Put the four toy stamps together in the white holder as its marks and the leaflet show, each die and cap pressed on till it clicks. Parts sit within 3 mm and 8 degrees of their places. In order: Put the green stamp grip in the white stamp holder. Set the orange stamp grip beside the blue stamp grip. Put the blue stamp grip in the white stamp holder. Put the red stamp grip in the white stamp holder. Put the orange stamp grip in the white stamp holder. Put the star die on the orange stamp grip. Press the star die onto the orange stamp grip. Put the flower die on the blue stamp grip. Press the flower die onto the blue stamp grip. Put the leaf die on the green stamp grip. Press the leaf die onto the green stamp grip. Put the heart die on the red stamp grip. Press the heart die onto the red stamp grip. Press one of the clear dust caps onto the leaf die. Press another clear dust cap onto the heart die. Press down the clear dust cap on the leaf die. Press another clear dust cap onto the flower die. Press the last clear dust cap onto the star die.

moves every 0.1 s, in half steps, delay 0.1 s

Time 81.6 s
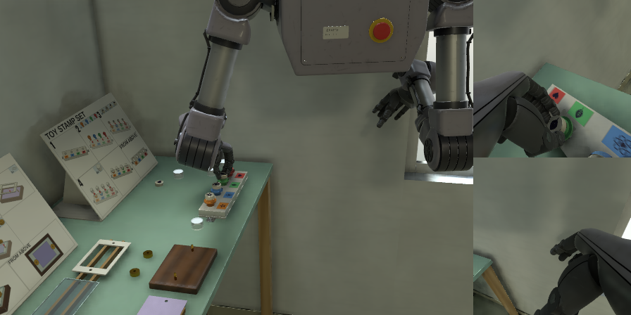C524 R602638622443581511521501598096t515488623i526605624m505606625r484606622l460602603e611620515 L482680627500600500441500419020t514471624i522436625m505438625r488457555l472460551e473619530

hold
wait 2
L500502498t502484496i499508498m500508497
L500500498498498500500t501494499i500503499m500503499
Lt500501500i500499500m500499500
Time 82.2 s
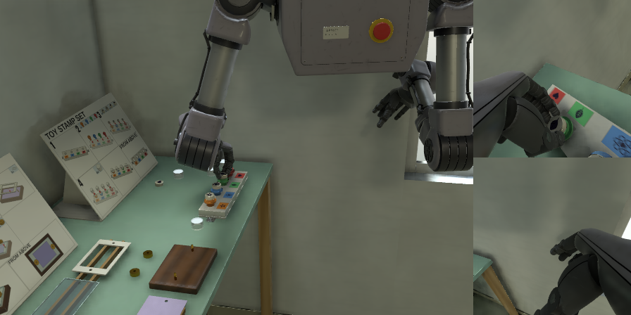C524 R602638622443581511521501598096t515488623i526605624m505606625r484606622l460602603e611620515 L482680627500600500441500419020t514471624i522436625m505437625r488457555l472460551e473619529

hold
L500500500i500499500m500499500
L500498500t500500499i500499500m500499500
L500488500t500502500i500497500m500497500
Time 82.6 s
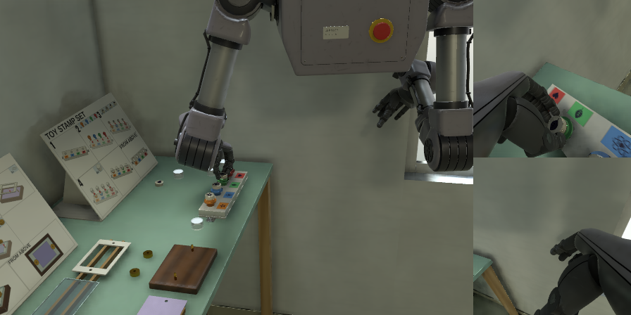C524 R602638622443581511521501598096t515488623i526605624m505606625r484606622l460602603e611620515 L482680627500600500442500418024t514474625i522434625m505436625r488457555l472460551e473619529

L498480498t500504500i500495500m500495500
L492482487i500497500m500496500r500500501
L483492474t500502500m500497500r500502505l500501504
L483502472t501500500r500501505l501503505
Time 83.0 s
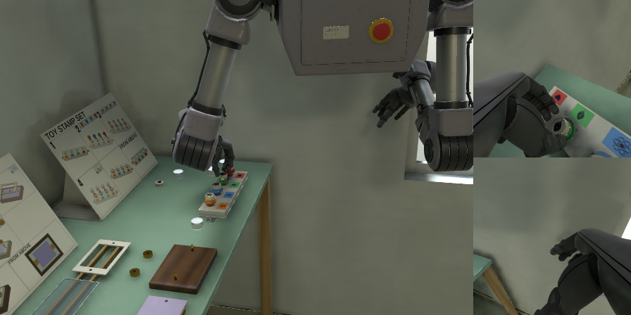C524 R602638622443581511521501598096t515488623i526605624m505606625r484606622l460602603e611620515 L482677626500600500442499418031t514477624i523430625m505431625r488457555l472460551e471618528

L486508480r500501505l501502506
L495510491r500501505l500501505
L499514496r500501505
L499518496r500501503
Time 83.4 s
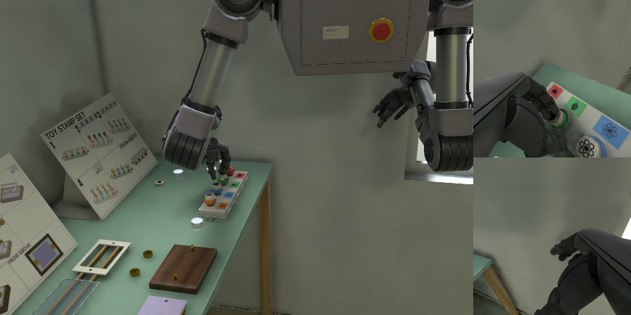C524 R602638622443581511521501598096t515488623i526605624m505606625r484606622l460602603e611620515 L479677622500600500442500418032t515477624i523430625m505430625r489459562l473463557e467615524

L499520496
Li500498501
L497518494m500498501
Lm500497502
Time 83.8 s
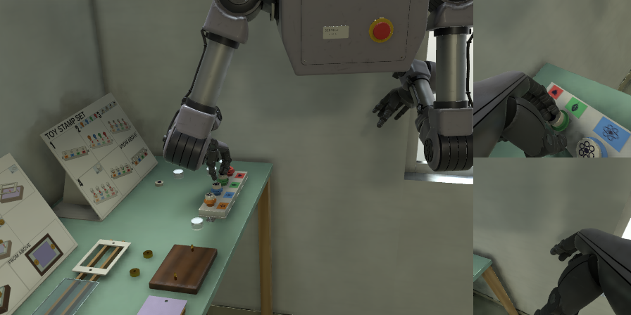C524 R602638622443581511521501598096t515488623i526605624m505606625r484606622l460602603e611620515 L480678623501600501442501419030t515477624i522432624m505432624r489460565l473462559e467615524

Li500497502
L495516493t500502500i501494502m500494502
L495508493t500505500i501489502m500489502r500500501
L495498493t500505500i501488501m500488501
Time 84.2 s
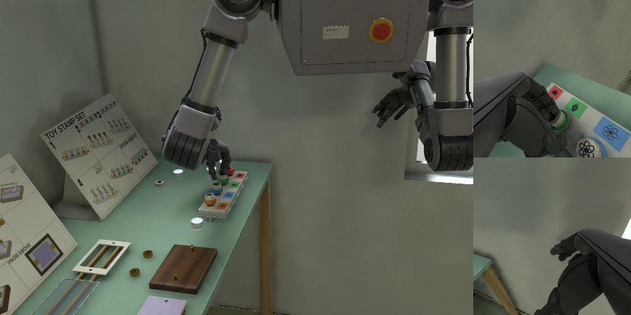C524 R602638622443581511521501598096t515488623i526605624m505606625r484606622l460602603e611620515 L479678622501600501442502419032t515478624i522431625m505430625r489460565l473462559e467615524

L492490499498496504500i501489500m500489501
L485484508500492502500i501493499
L466482518500478500500t500501500i500501500m500501500
L447488524500462500500i500505500m500505499
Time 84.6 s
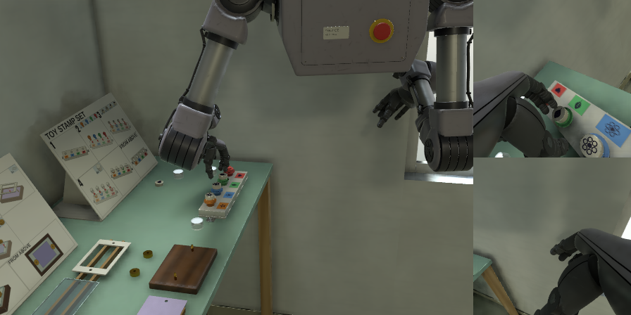C524 R602638622443581511521501598096t515488623i526605624m505606625r484606622l460602603e611620515 L477675623500600500445500416049t515482624i524418625m505418626r489460566l473462559e465614524

L438496525500448502500
L438500527500440502500
L440500527500434500500m500501500
L442500527500436502500
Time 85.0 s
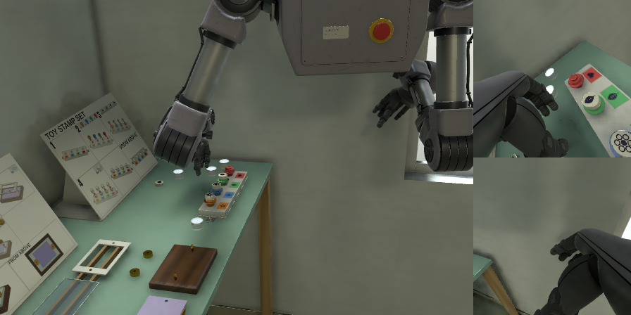C524 R602638622443581511521501598096t515488623i526605624m505606625r484606622l460602603e611620515 L464674628500600499480499402044t515482624i523423626m505423625r489460566l473462559e462613524

L445502523500436502500
L447502524502436502500
L447500522502434502500
L447500524500434502500
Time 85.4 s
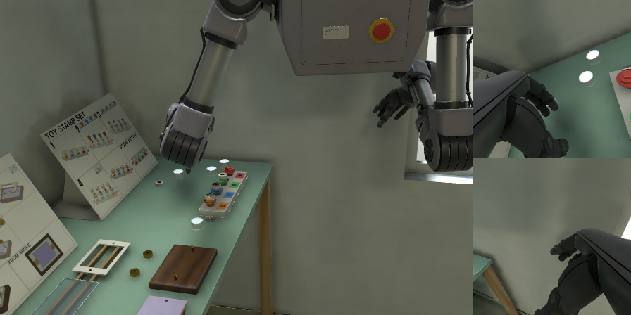C524 R602638622443581511521501598096t515488623i526605624m505606625r484606622l460602603e611620515 L453675632501600500525499403044t515482624i523424626m505424625r489460566l473462559e465615528

L447500524500434502500
L447500524500434502500
L445502523500434502500
L444502525500436502500
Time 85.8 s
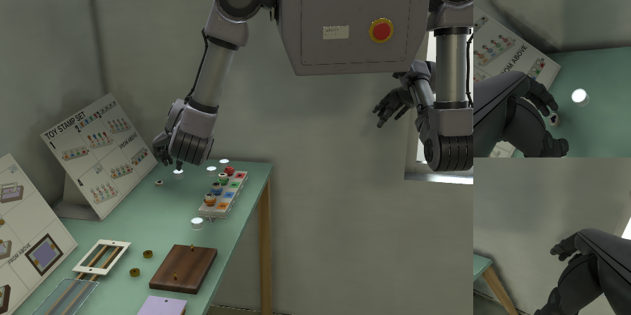C524 R602638622443581511521501598096t515488623i526605624m505606625r484606622l460602603e611620515 L441674637501600500566499425044t515482624i523424626m505424625r489460566l473462559e469618536

L444510525500436502500
L447520524500438502500
L460534517498444502500
L476544511498454502500
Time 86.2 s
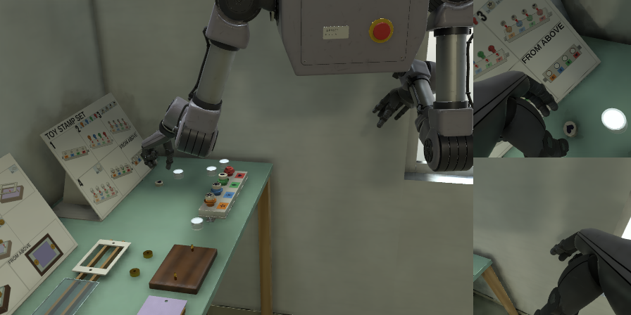C524 R602638622443581511521501598096t515488623i526605624m505606625r484606622l460602603e611620515 L430677642501600500592500460044t515482624i523424626m505424625r489460566l473462559e471619550

L491546505500468502500
L500538500500480502500
L500524498500490500500
L500512500
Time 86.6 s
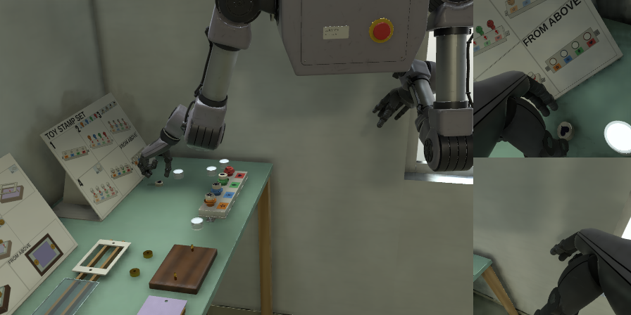C524 R602638622443581511521501598096t515488623i526605624m505606625r484606622l460602603e611620515 L428686643500600500598500480044t515482624i523424626m505424625r489460566l473462559e475619560

L500506500
hold
hold
hold
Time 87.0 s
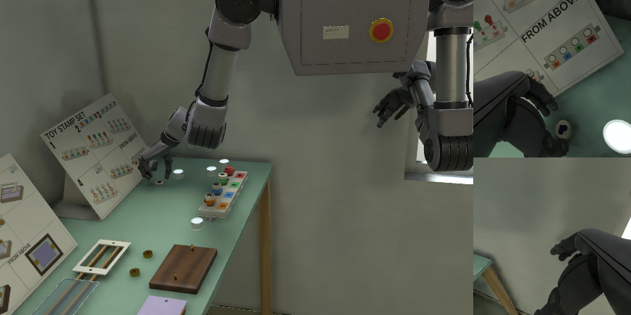C524 R602638622443581511521501598096t515488623i526605624m505606625r484606622l460602603e611620515 L428687643500600500598500481044t515482624i523424626m505424625r489460566l473462559e476619561

L500514502t500499500i500503500m500502500
L500526502t500495500i499506500m500505500
L500528500m500505500
L500522500t500496500i499506500m500505500
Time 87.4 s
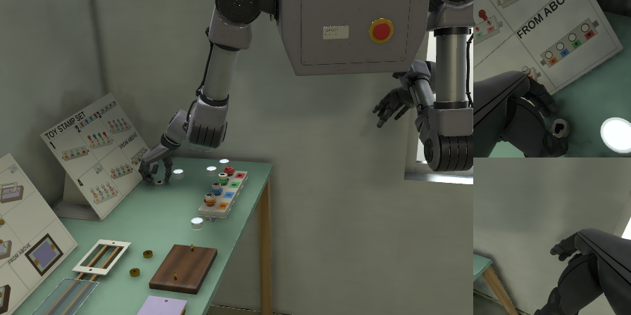C524 R602638622443581511521501598096t515488623i526605624m505606625r484606622l460602603e611620515 L428690643500600500598499481038t515480624i523428626m505427625r489460566l473462559e476619563

L500512500t500496500i499506500m500505500
Lt500496500i499506500m500505500
Lt500496500i499506500m500505500
Lt500495500i499507500m500505500
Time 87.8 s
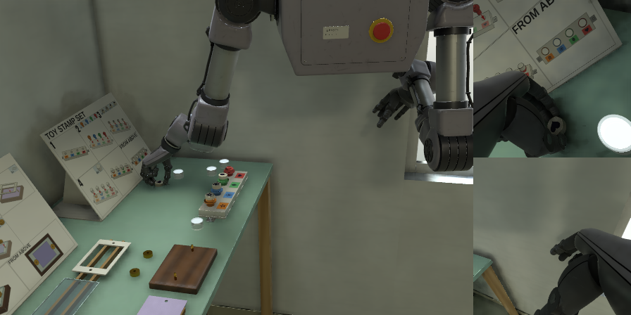C524 R602638622443581511521501598096t515488623i526605624m505606625r484606622l460602603e611620515 L428692643500600500598500481026t515475624i522435626m505433625r489460566l473462559e477618564

Lt500495500i499507499m500505500
L500498498t500500499i500502499m500505500
L502480498t501494498i500505498m500502499
L502454500500504500500t502485496i499508498m500504498r500500497l500500498
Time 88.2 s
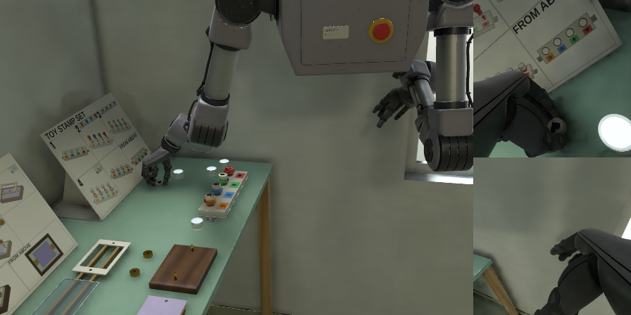C524 R602638622443581511521501598096t515488623i526605624m505606625r484606622l460602603e611620515 L428692643500600500598500481023t515476625i522438626m505438626r489460566l473462559e477618564

L504432502500524500500t502477494i499511497m500507496
L514424502500548500500t502478494i499512496m500508496r500500497l500500497
L536444499500562500500m500509496r500500497
L559470499500566500500l500500498
